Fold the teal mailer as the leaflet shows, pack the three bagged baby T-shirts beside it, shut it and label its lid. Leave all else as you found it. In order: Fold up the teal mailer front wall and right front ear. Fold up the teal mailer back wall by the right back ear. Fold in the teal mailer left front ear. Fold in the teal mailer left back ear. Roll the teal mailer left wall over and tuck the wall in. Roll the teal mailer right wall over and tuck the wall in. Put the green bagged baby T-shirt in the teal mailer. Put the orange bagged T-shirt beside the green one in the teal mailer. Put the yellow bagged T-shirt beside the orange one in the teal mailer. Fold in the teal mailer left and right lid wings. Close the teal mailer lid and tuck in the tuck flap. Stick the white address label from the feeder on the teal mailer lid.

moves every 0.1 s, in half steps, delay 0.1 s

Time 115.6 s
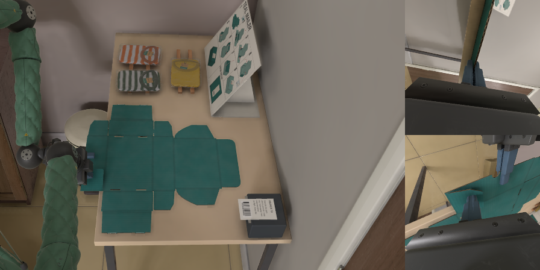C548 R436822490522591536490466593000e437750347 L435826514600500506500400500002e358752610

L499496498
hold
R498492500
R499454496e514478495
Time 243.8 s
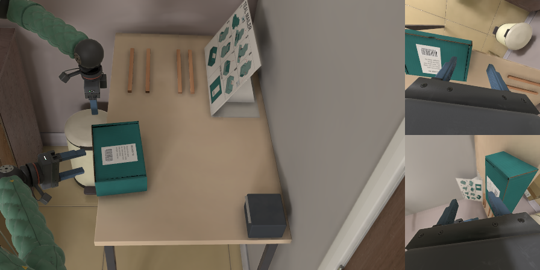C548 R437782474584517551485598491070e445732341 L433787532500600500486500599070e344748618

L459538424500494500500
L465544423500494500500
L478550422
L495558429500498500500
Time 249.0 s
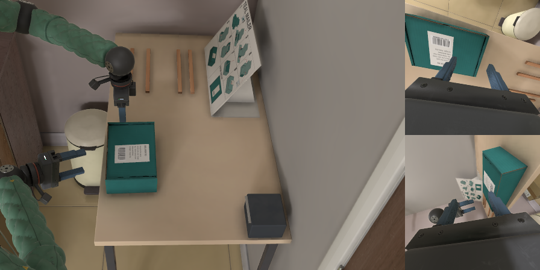C548 R437782475584517551485598491070e445732341 L458783535500600500490500599070e360749612

L471466575
L482476549
L492490515
hold
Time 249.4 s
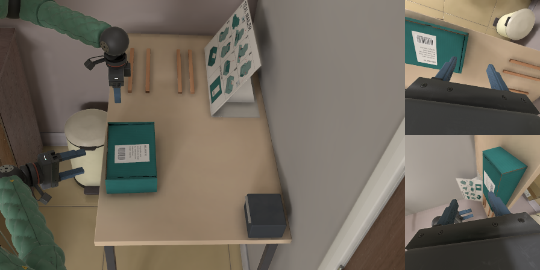C548 R437782474584517551485598491070e445732341 L454779546500600500490500599070e353744618

hold
hold
hold
hold
L497496497
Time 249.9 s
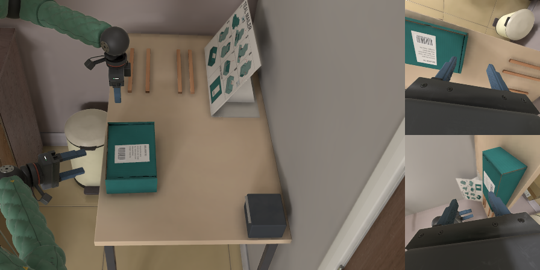C548 R437782474584517551485598491070e445732341 L454779546500600500490500599070e352743618

hold
hold
hold
hold
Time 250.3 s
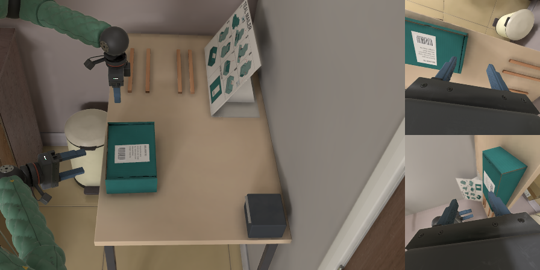C548 R437782474584517551485598491070e445732341 L454779546500600500490500599070e352744618

hold
hold
hold
hold
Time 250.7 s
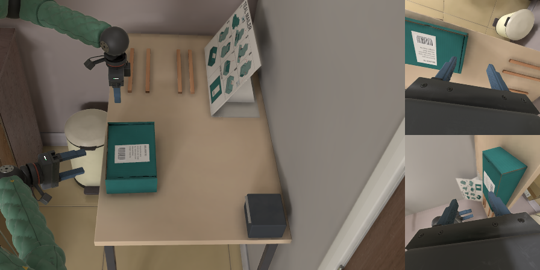C548 R437782474584517551485598491070e445732341 L454779546500600500490500599070e352744618

done
